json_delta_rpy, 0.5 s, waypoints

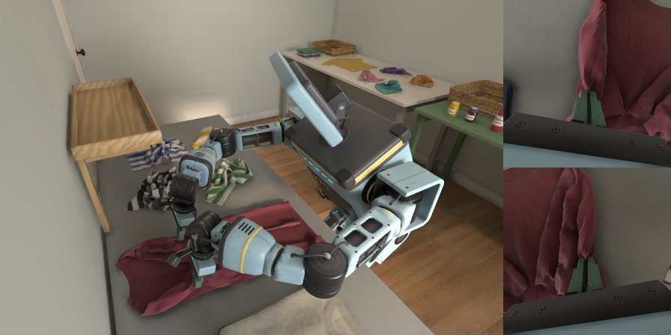R 653 -96 834, 20 -1 -98, 2 -100 1, 5. L 651 112 843, 20 0 -98, 0 -100 0, 4. Base. Camera 730 669 1611, -34 -75 -56, -91 41 0

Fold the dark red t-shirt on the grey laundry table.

{"right": {"position": {"x": 0.7, "y": 6.3, "z": -4.0}, "rotation": {"roll": 0.7, "pitch": 0.1, "yaw": -0.1}, "grip": 0.18}, "left": {"position": {"x": 1.2, "y": -7.1, "z": -6.0}, "grip": 0.18}, "base": {"forward": -0.4, "left": 0.0, "turn_left": 0.0}}
